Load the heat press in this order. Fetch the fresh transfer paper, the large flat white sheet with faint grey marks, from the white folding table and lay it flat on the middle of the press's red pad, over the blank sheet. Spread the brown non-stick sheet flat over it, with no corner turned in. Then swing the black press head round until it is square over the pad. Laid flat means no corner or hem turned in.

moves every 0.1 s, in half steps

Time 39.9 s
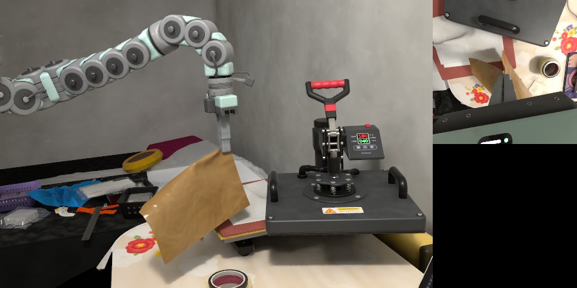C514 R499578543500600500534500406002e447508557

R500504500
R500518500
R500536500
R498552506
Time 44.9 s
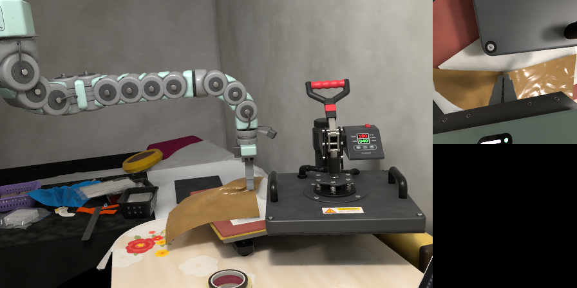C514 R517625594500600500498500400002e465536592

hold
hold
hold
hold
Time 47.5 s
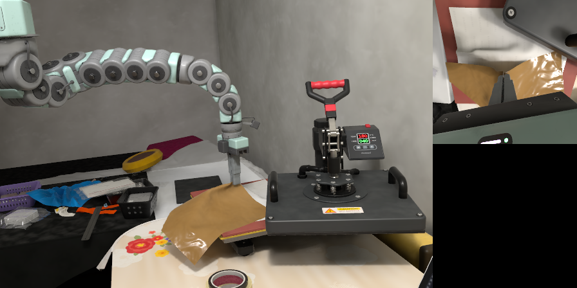C514 R505617588500600500551500414002e455521589

B487495500
B473490500
B461485500
B454482500
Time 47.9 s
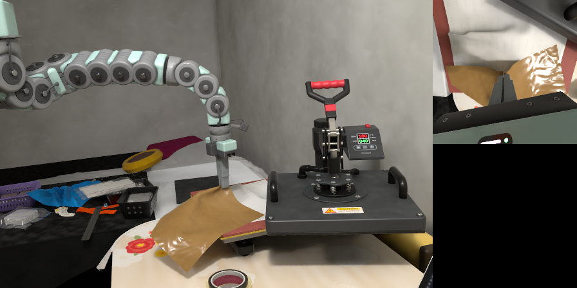C514 R494617580500600500551500414002e446521583

B453482500
B459485500
B471489500
R503498503 B486495500
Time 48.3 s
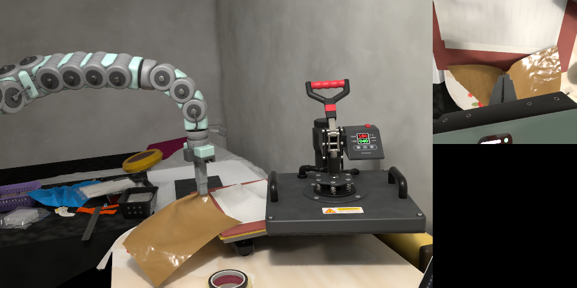C514 R479618571500600500551500414002e430521573

hold
hold
hold
hold
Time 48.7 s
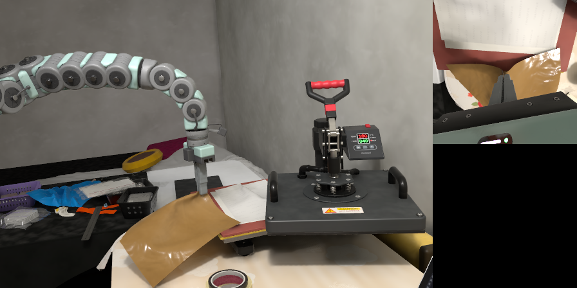C514 R480617571500600500551500414002e429521573

hold
hold
hold
hold
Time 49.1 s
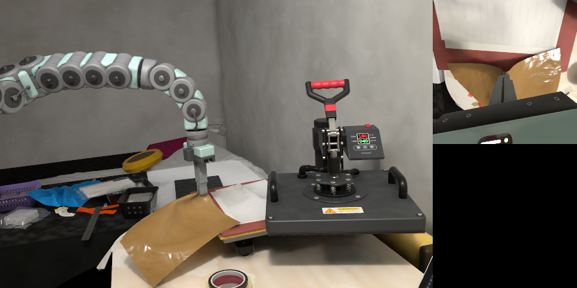C514 R480617571500600500551500414002e429521573

hold
hold
hold
hold
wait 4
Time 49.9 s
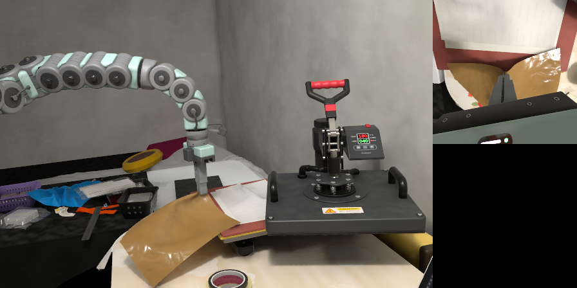C514 R479617571500600500551500414002e429521573

R510504501
R520510504500502500500e517518504
R532514506500504500500e522532508
R536520507500506500500e526542507
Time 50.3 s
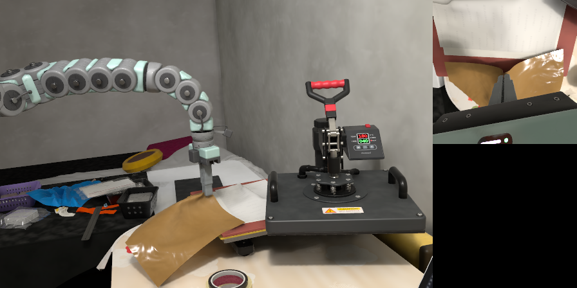C514 R484620572499600500549500413002e432524574

R539522510500512500500e527550505
R539520513501520498500e528542498
R534518516501526498500
R534516516501532498500
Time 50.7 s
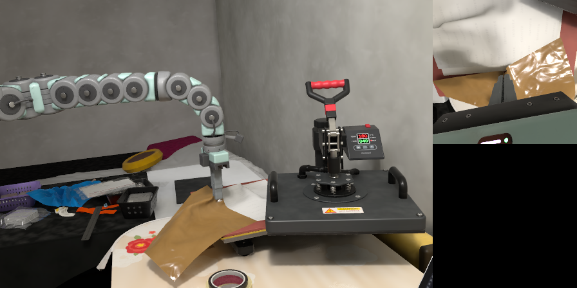C514 R492624575499600500535500406002e439533574

R530512521501534498500
R523510520501536498500
R519506521501536498500
R519500524501532498500
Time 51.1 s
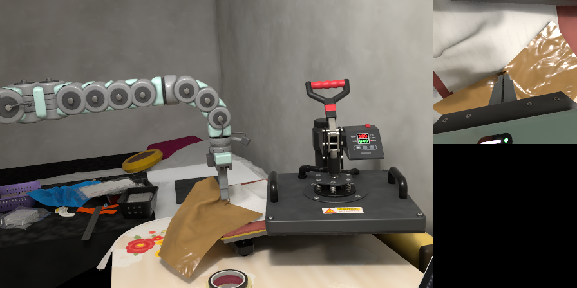C514 R496626579500600500513500401002e443537574

R517496520500526500500
R511496515500520500500
R506498508501512498500
hold
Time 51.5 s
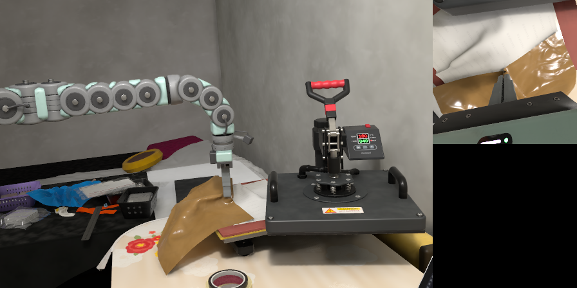C514 R498625583500600500498500400002e446538573

hold
hold
hold
hold
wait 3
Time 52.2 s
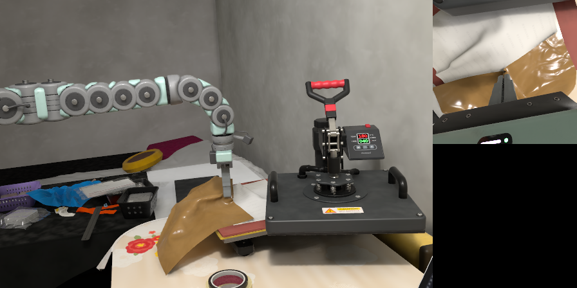C514 R498625583500600500498500400002e445538573

B504502500
B515507500
B529514500
R506496505 B540520500
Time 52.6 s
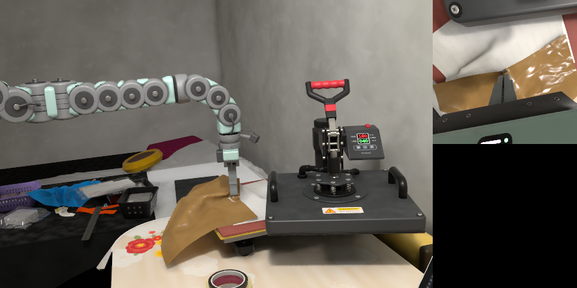C514 R506625588500600500498500400002e451538577

B545522500
B543521500
B534517500
B521510500
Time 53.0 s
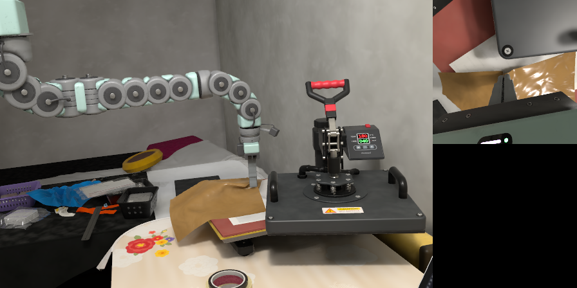C514 R521625601500600500498500400002e467538590

hold
hold
hold
hold
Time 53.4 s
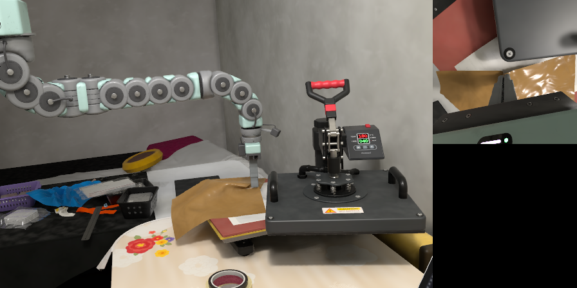C514 R521625600500600500498500400002e469538591

hold
hold
hold
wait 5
R505502504501494496500
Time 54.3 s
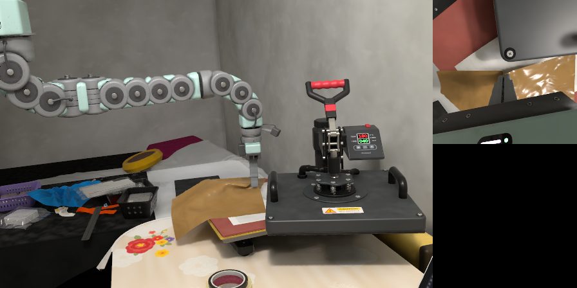C514 R522625600501600500498500400002e469538591

R509504511501486493500
R513508519501476487500
R520510520502470483500
R521512521503468481500
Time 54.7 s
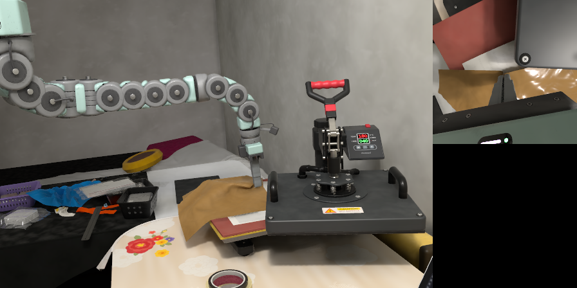C514 R525627604509600503517501401002e465541594

R527512515504468483500
R528508516504466483500
R531506516506466484500
R532510518507466485500
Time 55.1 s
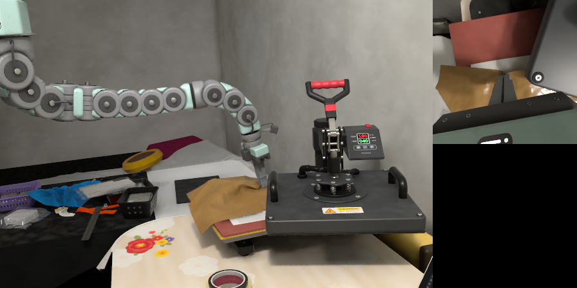C514 R531628608519598510540501408002e462547593

R535510515507466485500
R538508517510468485500
R540508518510470488500
R535508515509474489500
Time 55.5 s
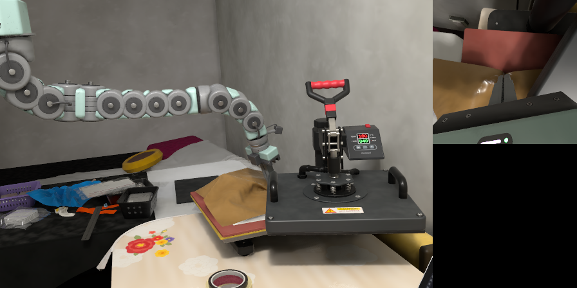C514 R539630611524595521560502420002e466548588

R526508510506482490500
R510514504504490495500
R504514501
hold
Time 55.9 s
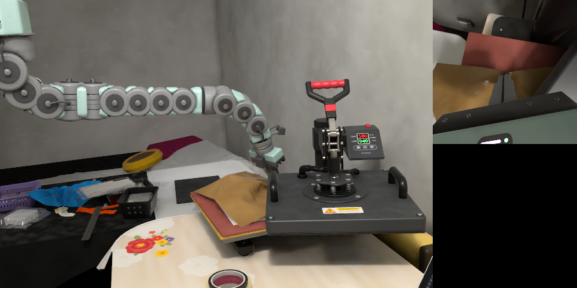C514 R542631612526593525566502425002e470547584

hold
R497506500
hold
hold
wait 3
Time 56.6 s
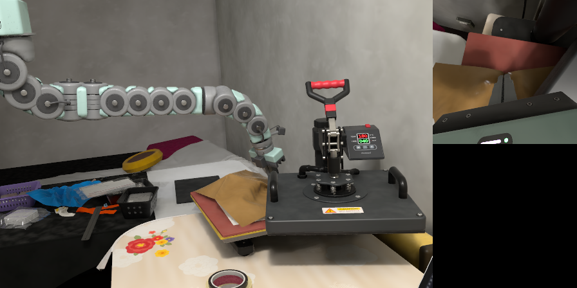C514 R542631612526593525566502425002e470547584

R497506500502500501500
R497506500503498503526
hold
hold
